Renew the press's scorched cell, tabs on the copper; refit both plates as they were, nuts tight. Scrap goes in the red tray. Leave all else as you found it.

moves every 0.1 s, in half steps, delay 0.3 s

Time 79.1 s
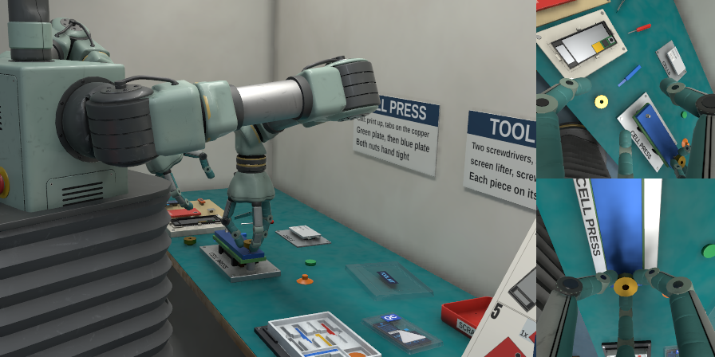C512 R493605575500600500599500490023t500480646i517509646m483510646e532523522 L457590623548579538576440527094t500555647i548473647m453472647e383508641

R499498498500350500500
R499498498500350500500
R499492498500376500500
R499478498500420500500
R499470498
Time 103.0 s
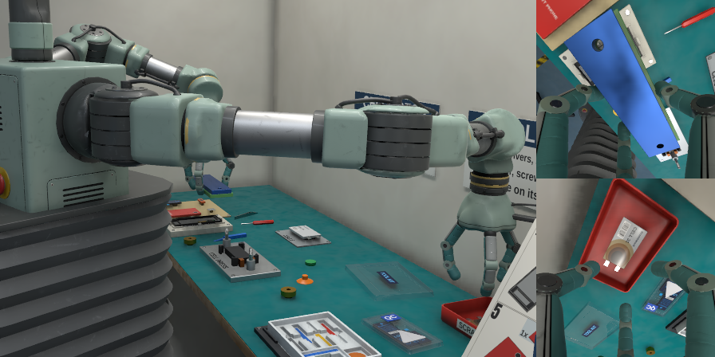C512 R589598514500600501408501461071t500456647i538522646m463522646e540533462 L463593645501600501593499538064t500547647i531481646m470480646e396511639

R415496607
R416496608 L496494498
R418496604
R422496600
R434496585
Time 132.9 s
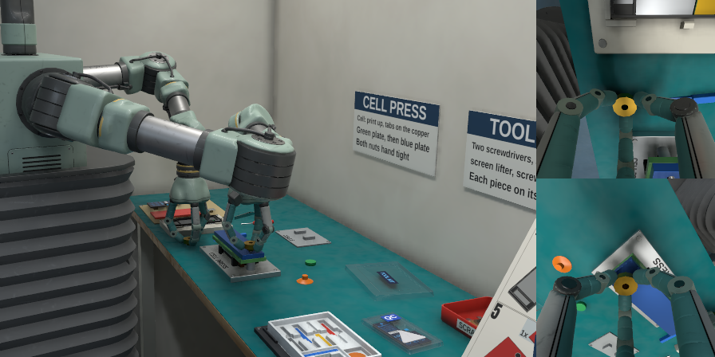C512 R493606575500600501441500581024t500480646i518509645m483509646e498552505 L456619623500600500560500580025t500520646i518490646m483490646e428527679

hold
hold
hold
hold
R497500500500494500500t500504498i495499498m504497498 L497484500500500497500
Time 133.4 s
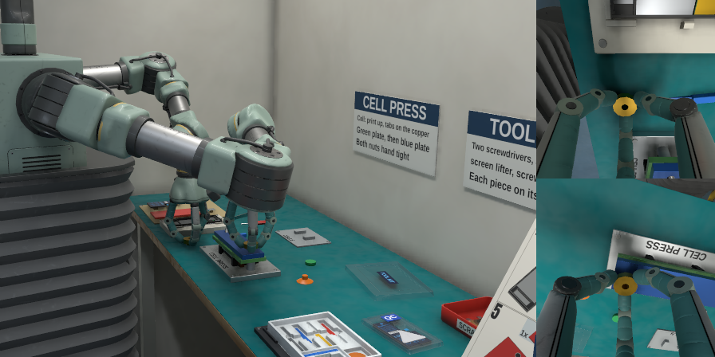C512 R493606575500600500490500600024t500480646i517509645m482509646e497556506 L456619623500600500560500580025t500520646i518490646m483490646e428527679

R497500500500482500500t500501500i499500500m501500500 L496468501501498492500
R497500500500444500500t500499500i501501500m499501500 L496450501499494480500
R496498501500404500500t500497500i503501500m498501500 L494440502498490470500
R496498501500374500500t500497500i503501500m497502500 L493432501499486462500i492504496m506504496
R497496500500360500500t500497500 L492428499496484456500t500494498i491504496m508505496
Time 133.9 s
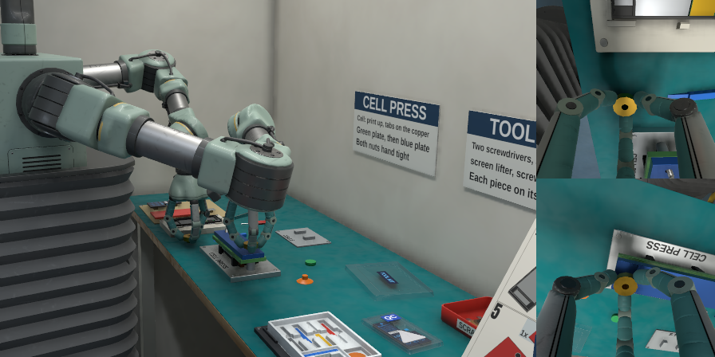C512 R493606575500600500486500599025t500479646i518509645m482509646e497556506 L456617623502600500560499580025t500520646i518490646m483490646e428526679

R497496500500356500500 L492426499495484454500t500493497i490505495m509505495e471460525
R497496500500356500500i502501500m499502500 L492428499492484454500e471464522
R498496501500356500500t500499500i502502500m499502500 L493430498492486457500
R498496501500356500500i502502501 L493436498492488460500
R498496501500354500500 L496448498493490467500
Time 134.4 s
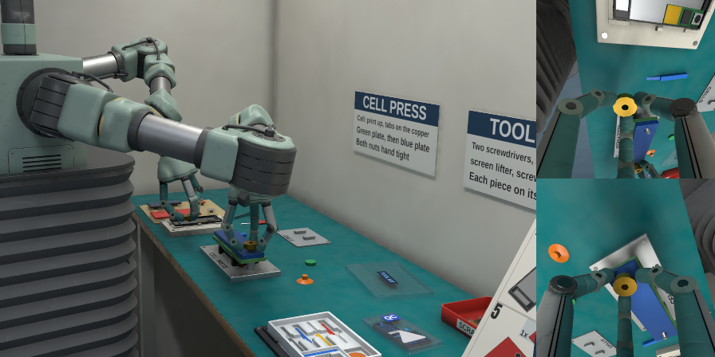C512 R493606575500600500415500552032t500475646i521511646m478511646e498551505 L456603624529596500550485586024t500520646i518490645m483491645e422518684

R497496500502354499500 L497462497492488475500
R497498500502354499500 L499478496481468484500
R497498500502354499500 L497490497471448493500e499538514
R497498500500356500500 L499496498472452498500e497536515
R497496500500356500500 L497498500482470500500
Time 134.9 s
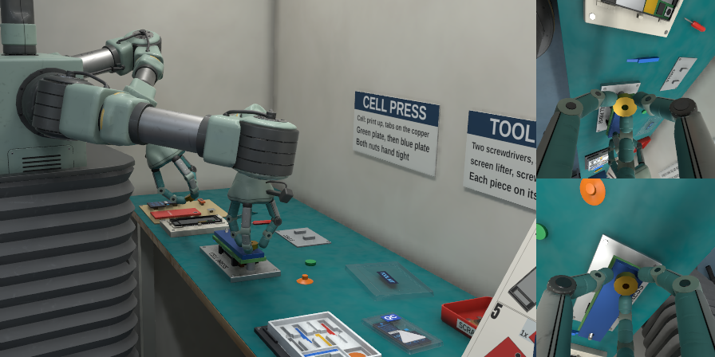C512 R493606575500600500410500456036t500474646i523513646m478512646e499544505 L456592623552586499537479590024t500520646i518490645m483491645e418513687

R497496500500356500500
R497496500502354499500
R498496501502354499500e504468507
R497496500502354499500
R498496501499354498500
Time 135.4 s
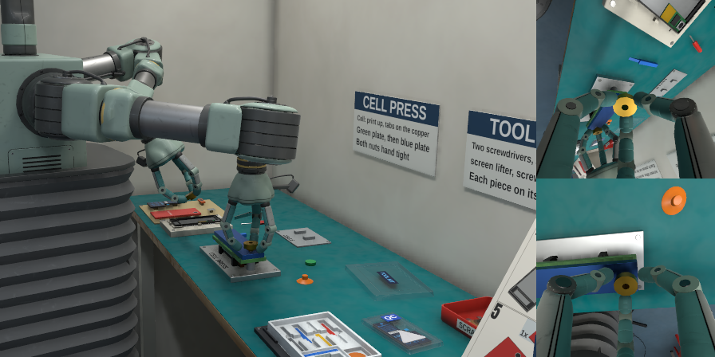C512 R493606575499600500489500401036t500474646i523513647m478513646e500539506 L457592623553585499514492599024t500520646i518490645m483491645e418518689

R497496500499354498500 L497498503
R497496503500354500500
R497496500500356500500
R497496500500356500500
R497498500502356499500t500503500i496498500m503499500
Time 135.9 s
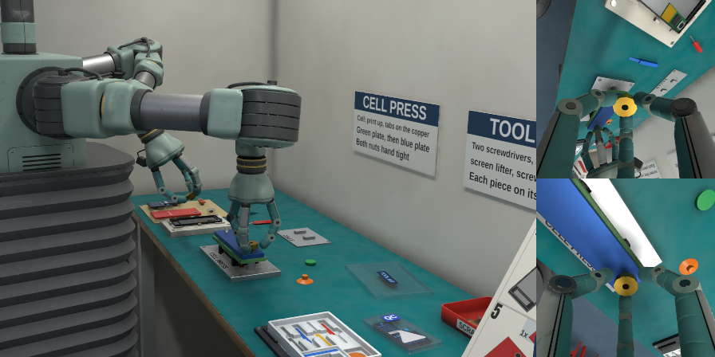C512 R493606575500600500579500438036t500474646i523513647m478513646e500532507 L457592623553585499514492599024t500520646i518490645m483491645e418518689

R497498500500354500500t500510500i490495500m509495500
R497498500500362500500t500502499i496498498m504498499
R498496501500400500500t500501500i498499500m501499500
R497496503500442500500t500502500i497498499m504500499
R497496503t500507498i492494497m509496497
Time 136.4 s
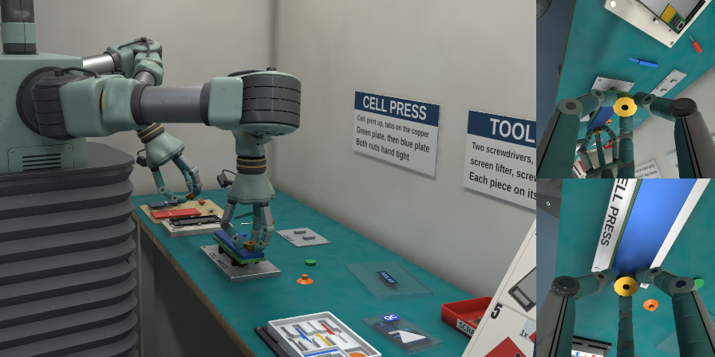C512 R493606575500600500594500533026t500480646i518511647m481510647e500527508 L457592623553585499514492599024t500520646i518490645m483491645e418518689

Rt500509497i488493495m512494495
Rt500507497i491494496m509495496
Ri492494496
R497496500500526500500 Li491506495m510504496
R497496500500570500500i493494496
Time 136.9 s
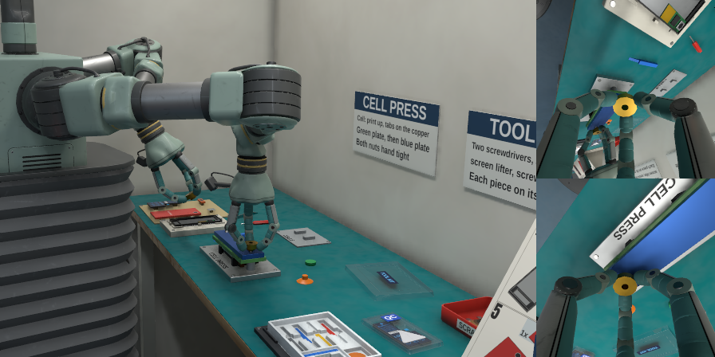C512 R493606575500600500577500564024t500480646i516511646m482510646e500525509 L457592623553585499514492599024t500520646i518490645m483491645e418518689

R497498500500612500500e500518497
R496498501500636500500
R496498501500646500500
R496496501500650500500i492495496m507494496
R496496501500650500500t500507497i490494495m508492495
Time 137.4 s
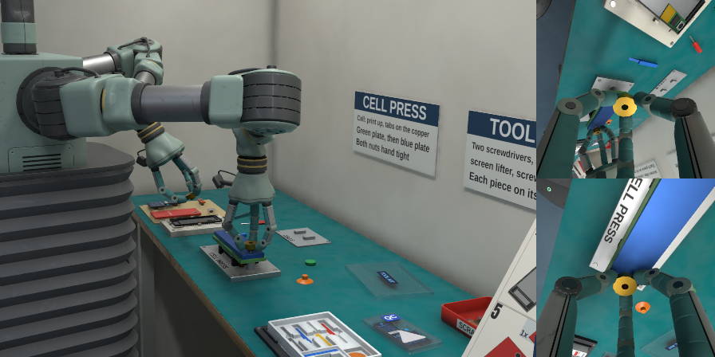C512 R493606575500600500595500530024t500480646i517510646m483511646e500527508 L457592623553585499514492599024t500520646i518490645m483491645e418518689

R496496501500650500500t500508497i489494495m509491495
R496496501500650500500t500509496i488493494m510491494
R496496501500650500500
R496496501500650500500
R496496501500652500500
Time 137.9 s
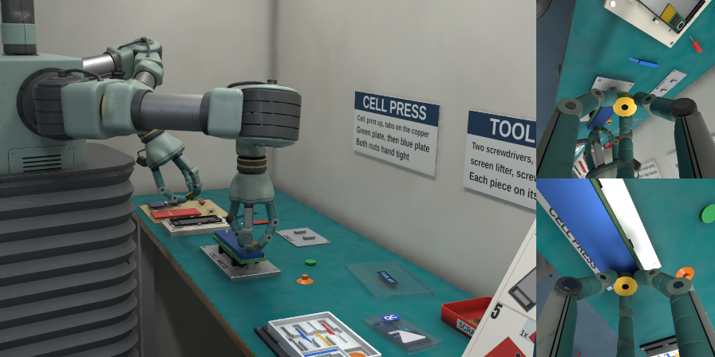C512 R493606575500600500574500433024t500480646i517510646m483510646e500532507 L457592623553585499514492599024t500520646i518490645m483491645e418518689

R496496501500652500500e499526498
R496496501500652500500
R496496501500650500500
R496496501500650500500
R497496503500650500500 Lt500493497i489505495m508505496
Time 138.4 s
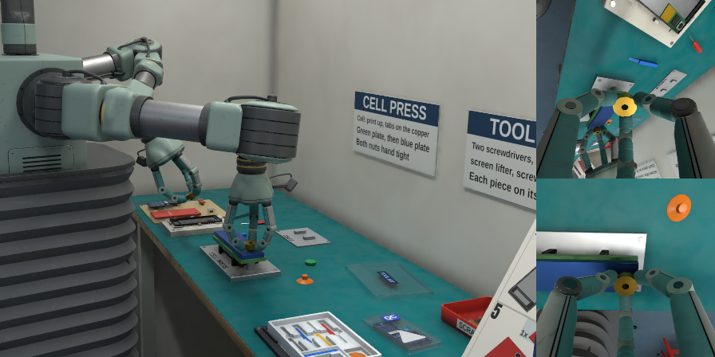C512 R493606575500600500479500402023t500480646i517510646m483510646e500538506 L457592623553585499514492599024t500520646i518490645m483491645e418518689

R497496503500650500500i487493494m509491495
R497498503500650500500
R498498501500650500500
R498498501500652500500
R498496501500652500500 L497498500
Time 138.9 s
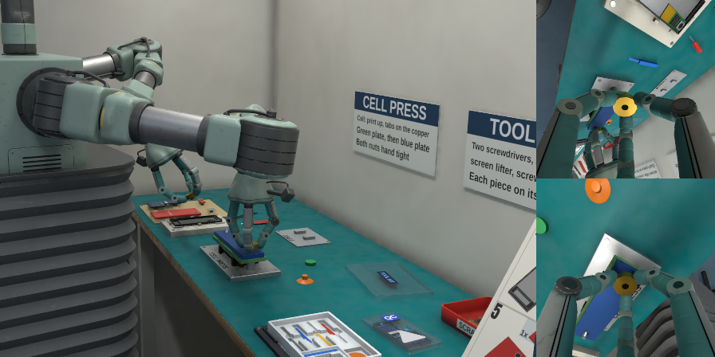C512 R493606575500600500405500468023t500480646i517510646m483510646e499544505 L457592623553585499514492599024t500519646i518490645m483491645e418518689

R498496501500652500500e496530501
R498498501500650500500
R497498500500622500500t500505498i494497497m505495497
R497496500500572500500t500499500i500499500m501500500
R497496500500504500500t500498500i501501500m499501500
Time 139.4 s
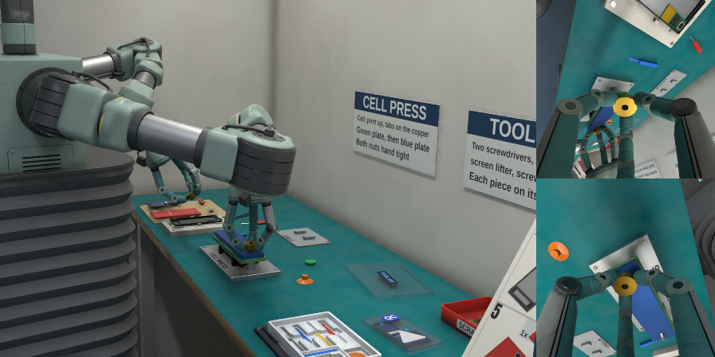C512 R493606575500600500425500566023t500480646i516510646m483510646e498551505 L457592623553585499514492599024t500519646i518490645m483491645e418518689

R497496500500438500500t500497500i502501500m498501500
R497496500500390500500t500497500i503502500m497501500
R497496500500364500500t500497500m497501500
R497498500502356499500i503501500
R497498500502352499500i503501500m498501500
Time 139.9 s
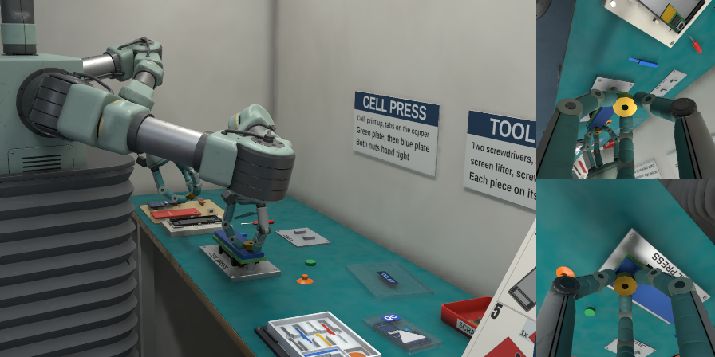C512 R493606575500600500441500581029t500477646i518512647m481511646e497553505 L457592623553585499514492599024t500519646i518490645m483491645e418519689

R497498500502352499500t500499500
R497496500499352498500m499501500
R497496500499352498500
R497496500499352498500
R496496501500350500500
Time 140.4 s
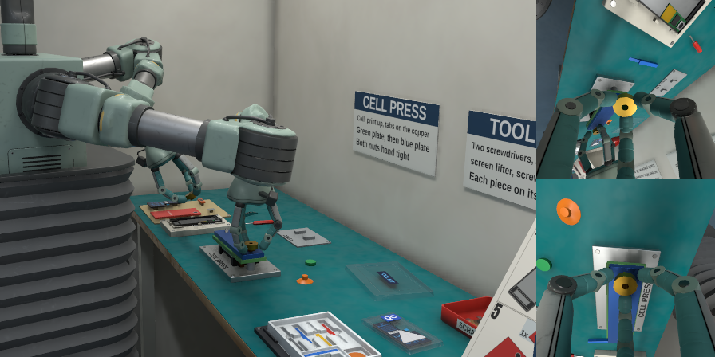C512 R493606575500600501400500494035t500474646i522513647m478512646e498547505 L457592623553585499514492599024t500519646i518490645m483491645e418519689

R498496501500350500500 Li490506496m509504497
R497498500500352500500
R498498501500352500500
R497498500500352500500e504466507 Le498502501
R498496501500352500500
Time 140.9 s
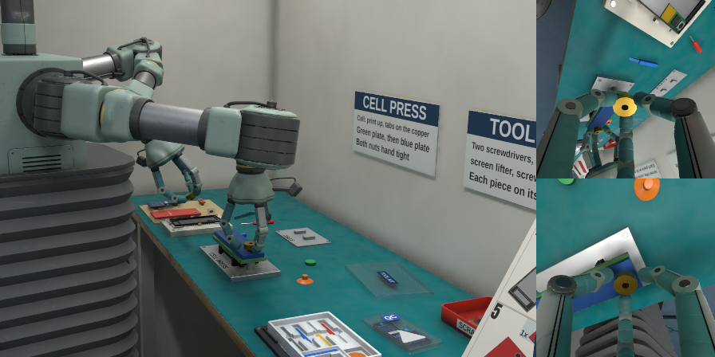C512 R493606575500600500455500411036t500474646i523513647m477513646e499540506 L457592623553585499514492599024t500519646i518490645m483491646e418519689

R497496500500352500500
R497496500500352500500
R496496501500350500500
R497498500500350500500
R497498503500350500500t500508500i493496500m507496500
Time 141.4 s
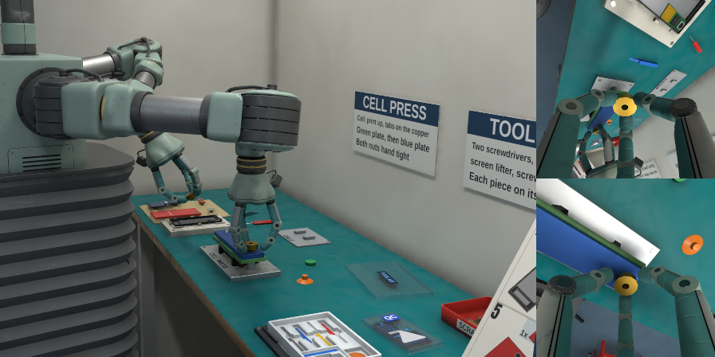C512 R493606575500600500553500415036t500474646i523513647m477513646e500534507 L457592623553585499514492599024t500519646i518490646m483491646e418518689

R498498501500352500500t500501500i498499500m502499500
R497496500500376500500t500504499i493496498m506497498
R497496500500420500500t500504500i495497500m504498500
Rt500504500i496498500m500501500
Rt500499500i500499500m500501500 Li490506495m510504495
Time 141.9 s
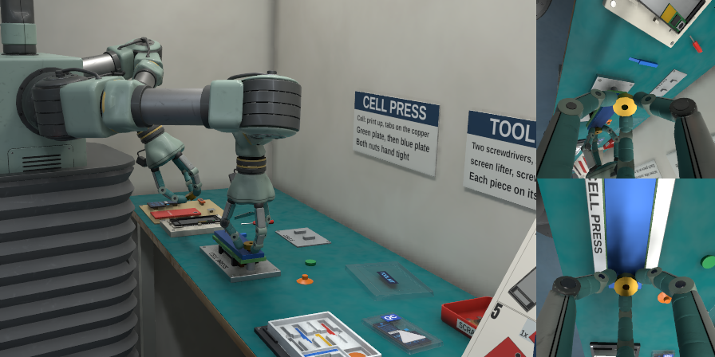C512 R493606575500600500600500502029t500478646i519511647m481511646e500529508 L457592623553585499514492599024t500519646i518490646m483491646e418518689

Rt500502498i496496497m506498497
Rt500506497i492493495m511495495
R497498500500508500500t500506498i492494496m509496497
R497496500500546500500
R496496501500590500500i492495496m508497497
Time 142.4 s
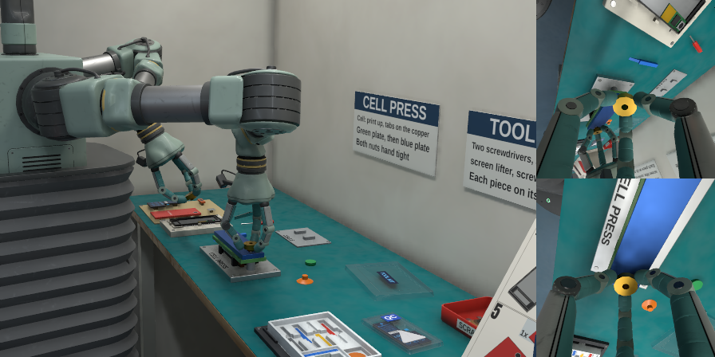C512 R493606575500600500596500527025t500479646i517511646m481510646e500527508 L457592623553585499514492599024t500519646i518490646m483490646e418518689

R496496501500626500500
R497498500500642500500t500505498i490495496m508495496
R497498500500648500500t500506498
R497498500500650500500i489495495m509494496e500524497
R497498500499652498500t500506497
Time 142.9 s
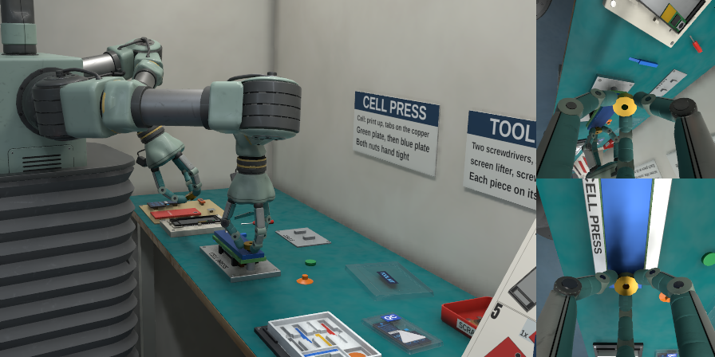C512 R493606575500600500598500479024t500480646i517510646m482510646e500529508 L457592623553585499514492599024t500519646i518490646m483490646e418518689

R497498500500652500500t500507497i488495495 Lm508505496
R497498500500650500500i487494494m510494495
R497496500500650500500
R497496500500650500500
R497496500500652500500
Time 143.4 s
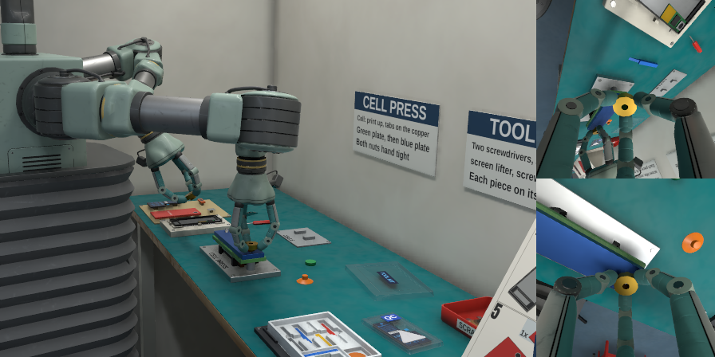C512 R493606575500600500531500405024t500480646i517510646m483509646e500534506 L457592623553585499514492599024t500519646i518490646m483491646e418518689

R497498500500652500500
R496498501500650500500
R496498501500650500500
R496498501500650500500
R497498500498650501500
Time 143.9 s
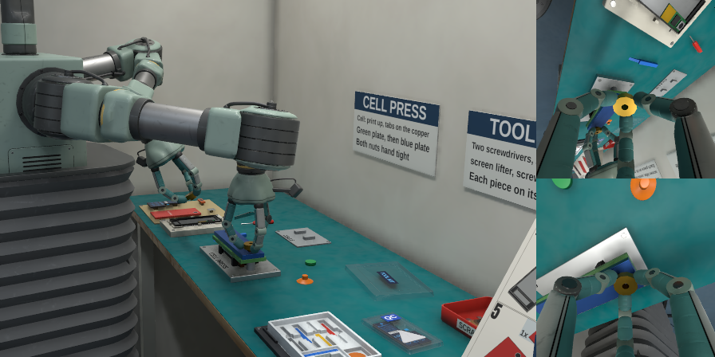C512 R493606575500600501433500425024t500480646i517510646m482509646e499541505 L457592623553585499514492599024t500519646i518490646m483491646e418518689

R497496500498650501500
R497496500500652500500
R497498500500652500500e495530504
R496498501500652500500
R496498501500642500500t500506498i491496496m508496497
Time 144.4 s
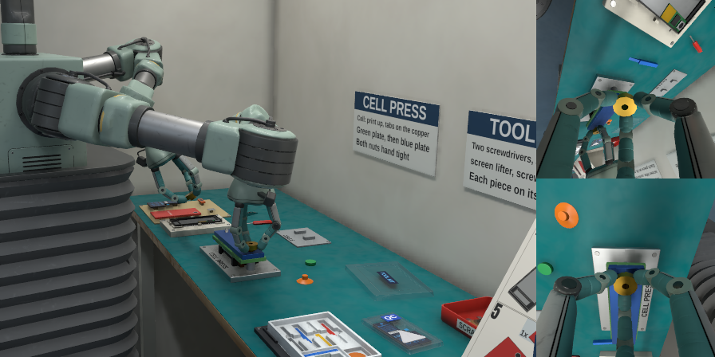C512 R493606575500600500402500520024t500480646i517510646m482509646e498547505 L457592623553585499514492599024t500519646i518490646m483491646e418518689

R496498501500598500500t500502499i497499499m503499499
R497496500500540500500t500499500i501500500m499500500
R497496500500468500500t500498500i502501500m498501500
R497498500500410500500t500497500i503502500m498502500
R497498500500374500500t500497500i503502500m498502500
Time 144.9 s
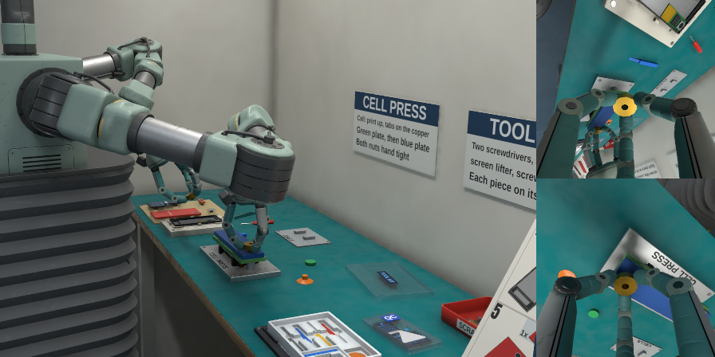C512 R493606575500600500456500590025t500479646i517510646m481509646e497553505 L457592623553585499514492599024t500519646i518490646m483491646e418518689

R497498500500358500500
R498496501500354500500i503501500m498501500
R498496501502352499500t500499500i502501500m499502500
R497496500500352500500t500499500m499502500
R497496500499352498500t500499500
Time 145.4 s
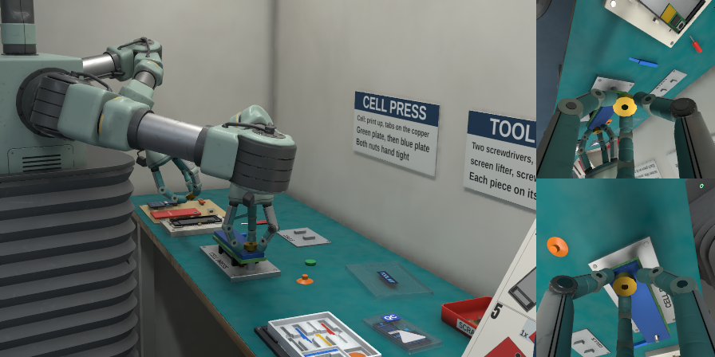C512 R493606575500600500410500543033t500475646i521512646m479511646e498550505 L457592623553585499514492599024t500519646i518490646m483491646e418518689

R497496500499352498500
R497496500502352499500t500499500
R497498500500352500500
R497498500500352500500
R497498500500350500500
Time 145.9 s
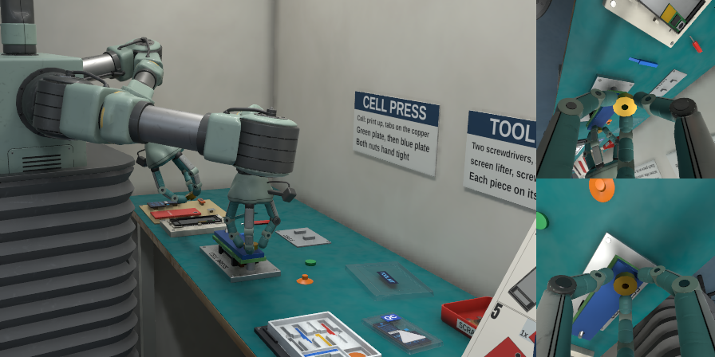C512 R493606575500600500416500445036t500474646i522513646m477513646e499543506 L457592623553585499514492599024t500519646i518490646m483491646e418518689

R498496501500350500500e505464509
R498496501500350500500 Lt501493497i489505495
R498496501500352500500
R497496500500352500500
R496498501500352500500
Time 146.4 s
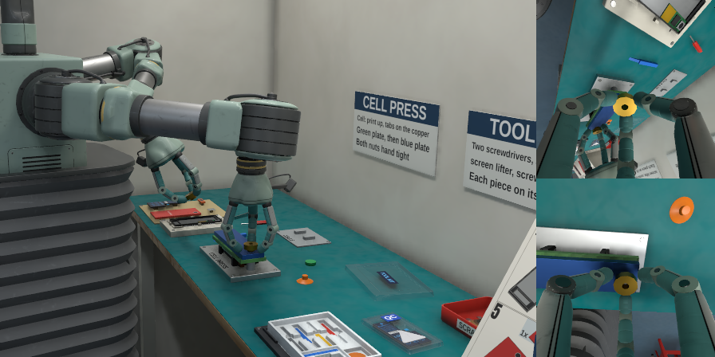C512 R493606575500600500505500400036t500474646i522513647m477513646e500537506 L457592623553585499514492599024t500519646i518490646m483491646e418518689

R496498501502352499500
R496498501500350500500
R497496500500350500500
R497496500499350498500t500503500i496498500m503498500
R497496500500352500500t500511500i491495500m509495500
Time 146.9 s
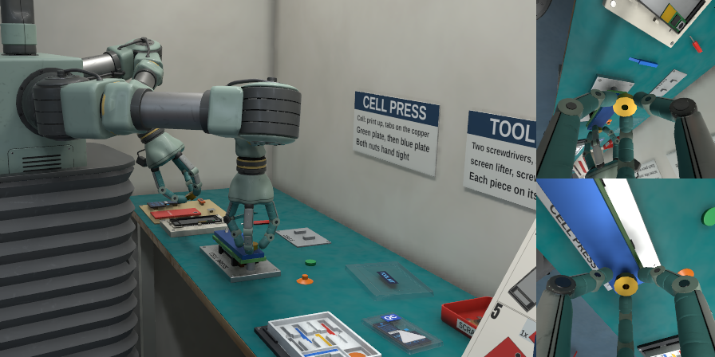C512 R493606575500600500588500453036t500474646i522513647m477513646e500531507 L457592623553585499514492599024t500519646i518490646m483491646e418518689

R497498500500360500500t500503500i496498499m504498499
R498496501500398500500t500501500i498499500m502499500
R498496501500442500500t500502499i497497498m504499498
Rt500507498i492495497m509496497
Rt500508497i490493495m511495495
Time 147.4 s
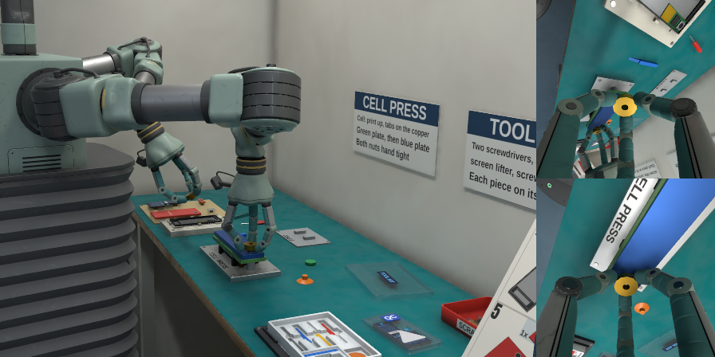C512 R493606575500600500587500549027t500479647i518511647m481510647e500526509 L457592623553585499514492599024t500519646i518490646m483491646e418518689

Rt500506498i491494496m510496496
Rm510496496
R496496501502524499500i491494496
R496498501500568500500
R497498500500610500500t500507497m511496495
R497498500500636500500t500508497i489494495m512495495e500520497
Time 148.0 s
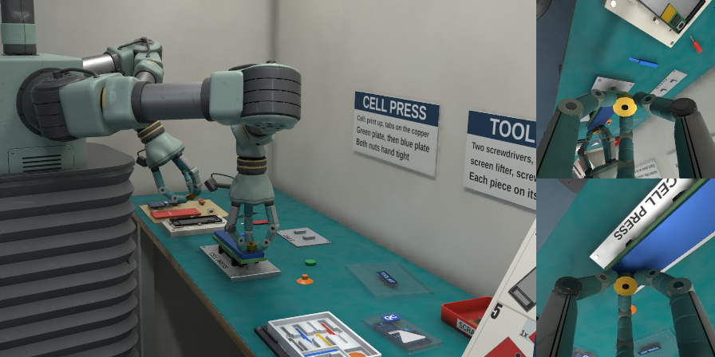C512 R493606575500600500577500563024t500480646i517511646m481509646e500525509 L457592623553585499514492599024t500519646i518490646m483491646e418518689

R497496500500648500500t500509496i487493494m512494494
R496496501500650500500m512493494
R497498500500650500500 Lt501493497i489507494m509503496
R497498500500650500500
R497496500500650500500
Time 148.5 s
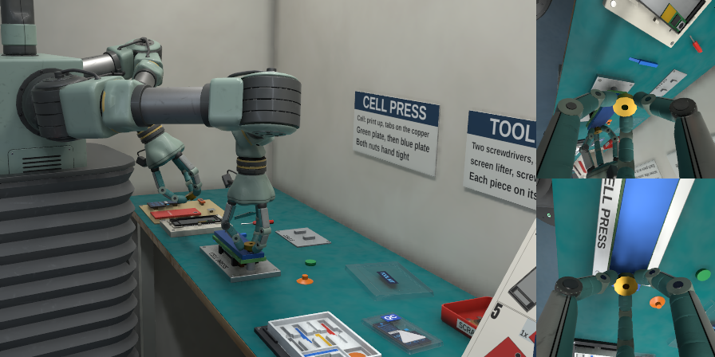C512 R493606575500600500600500500024t500481646i517510646m482510646e500528508 L457592623553585499514492599024t500519646i518490646m483491646e418519689

R497496500500652500500
R497498500500652500500
R497498500500652500500
R497498500500650500500
R497498500500650500500
